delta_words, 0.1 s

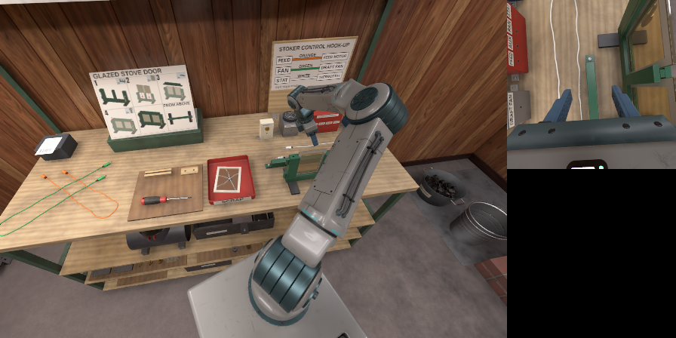R 262 615 698, 42 90 6, 16 -1 -99, 64. Base. Head -28 50. Camera 777, 0 77 64, 100 0 0

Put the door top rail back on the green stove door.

R left 2 down 54 near 1 tipaway 1 tipright 3 B500500500
